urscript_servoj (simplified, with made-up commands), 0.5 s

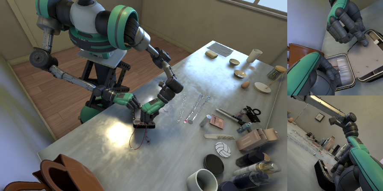R joints 62 -9 -100 79 -155 -1 -150, 247 383 37, -5 70 -71, -6 71 71, 0, tips 21 44 80, 17 52 126, 6 44 74, -10 40 66, -23 39 60. L joints -33 32 55 121 88 -73 -84, 329 465 61, 41 19 -89, -54 84 -7, 0, tips 21 -44 80, 17 -47 124, 6 -44 75, -10 -40 66, -22 -38 60. Torso joints 232. Camera 656 506 621, -65 -16 -75, -36 93 11
right: servoj([1.0772, -0.1525, -1.7428, 1.3795, -2.7086, -0.0223, -2.6141])
right: rq_move(255)
right: set_thumb([0.021, 0.044, 0.080])
right: set_index([0.017, 0.052, 0.126])
right: set_middle([0.006, 0.044, 0.074])
right: set_ring([-0.010, 0.040, 0.066])
right: set_little([-0.023, 0.039, 0.060])
left: servoj([-0.5771, 0.5668, 0.9574, 2.1178, 1.5420, -1.2806, -1.4721])
left: rq_move(255)
left: set_thumb([0.021, -0.044, 0.080])
left: set_index([0.017, -0.047, 0.124])
left: set_middle([0.006, -0.044, 0.075])
left: set_ring([-0.010, -0.040, 0.066])
left: set_little([-0.022, -0.038, 0.060])
set_torso([0.232])

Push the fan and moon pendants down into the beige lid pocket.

right: servoj([1.0743, -0.1551, -1.7446, 1.3745, -2.7092, -0.0230, -2.6150])
right: set_index([0.016, 0.053, 0.126])
right: set_middle([0.006, 0.043, 0.075])
left: servoj([-0.5817, 0.5561, 0.9537, 2.1181, 1.5390, -1.2771, -1.4824])
left: set_thumb([0.021, -0.045, 0.080])
left: set_index([0.017, -0.048, 0.124])
left: set_middle([0.006, -0.044, 0.074])
